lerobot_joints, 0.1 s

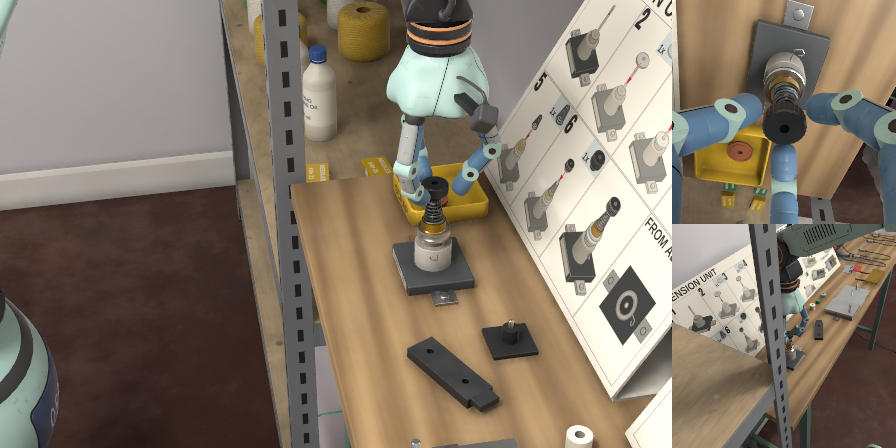R joints 6 11 97 2 61 -170, 458 -43 111, 0 1 -100, -96 28 0, 32, tips 0 -24 146, 21 12 147, -21 12 147. Torso joints 157. Camera 222 -965 703, 12 82 -56, 99 -16 -3
{"j1.pos": 5.7, "j2.pos": 10.9, "j3.pos": 96.8, "j4.pos": 1.7, "j5.pos": 61.0, "j6.pos": -170.0, "grip.pos": 23, "thumb_x.pos": 0.0, "thumb_y.pos": -24.0, "thumb_z.pos": 146.4, "index_x.pos": 20.8, "index_y.pos": 12.2, "index_z.pos": 146.7, "middle_x.pos": -21.2, "middle_y.pos": 12.2, "middle_z.pos": 147.0, "t1.pos": 157.1}

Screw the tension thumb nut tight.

{"j1.pos": 5.7, "j2.pos": 10.9, "j3.pos": 96.8, "j4.pos": 1.7, "j5.pos": 61.0, "j6.pos": -168.8, "grip.pos": 17, "thumb_x.pos": 0.0, "thumb_y.pos": -20.0, "thumb_z.pos": 146.4, "index_x.pos": 16.8, "index_y.pos": 9.2, "index_z.pos": 146.7, "middle_x.pos": -16.2, "middle_y.pos": 9.2, "middle_z.pos": 147.0, "t1.pos": 157.1}
